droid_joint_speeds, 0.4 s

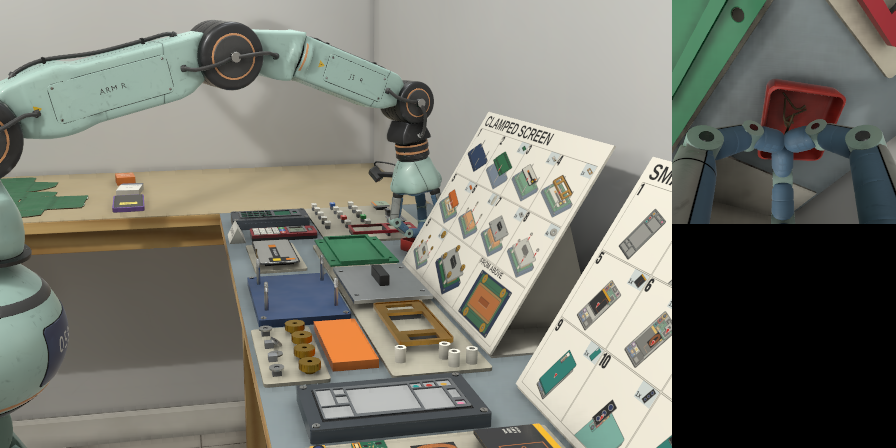R joints -17 61 42 -3 60 8, 681 213 33, 15 4 -99, 97 17 16, 0, tips 0 -8 133, 8 4 132, -7 3 132. Torso joints 274. Base. Camera 250 -1191 410, 18 95 -24, 98 -19 -1

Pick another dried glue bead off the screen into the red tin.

[0.00, 0.00, 0.00, 0.00, 0.00, 0.00, 0.90, 0.000, -0.016, 0.000, 0.011, 0.008, 0.000, -0.016, 0.010, 0.001, 0.000, 0.000, 0.000, 0.000]
